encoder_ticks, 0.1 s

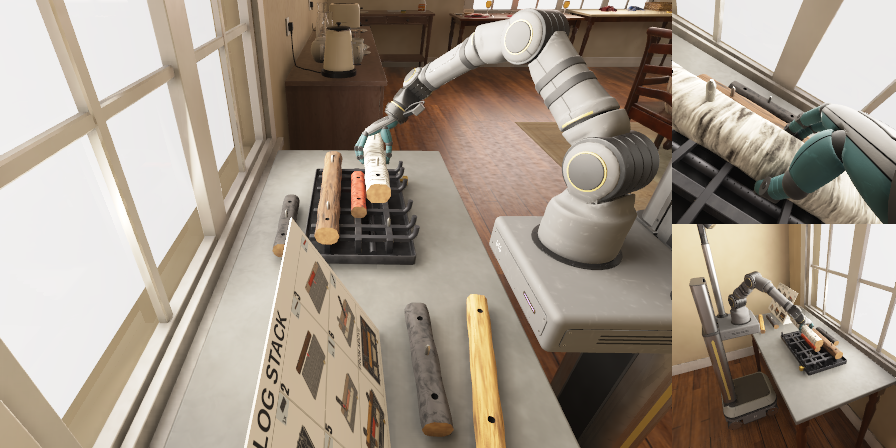R joints 64 44 7 79 44 60 -76, 413 -344 950, 1 34 -94, 100 -2 1, 49, tips 12 8 105, 17 69 105, 3 69 106. Torso joints 575. Base. Camera 488 584 1373, 2 -83 -56, -100 -2 -1
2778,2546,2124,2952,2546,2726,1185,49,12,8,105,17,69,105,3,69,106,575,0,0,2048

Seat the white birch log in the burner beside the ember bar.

2816,2571,2121,2980,2550,2716,1118,34,14,30,101,17,55,103,3,61,104,575,0,0,2048
